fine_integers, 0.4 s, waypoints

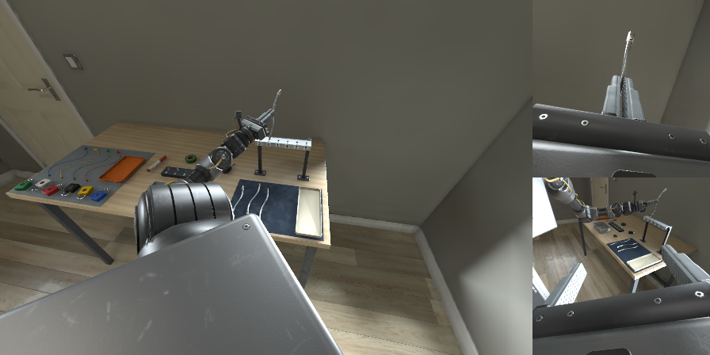R 494 -63 1201, -32 93 -16, 88 36 30, 110. L 466 749 1147, 91 27 32, 28 -96 3, 5. Camera 89 74 1491, 35 66 -66, 89 -47 0
49364,-6265,120121,-8403,-16782,-11124,11000,46620,74930,114742,-16959,-2713,-23721,538

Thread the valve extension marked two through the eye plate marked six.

49359,-6245,120126,-8401,-16782,-11127,11000,43920,74605,114525,-14136,-2701,-25573,39
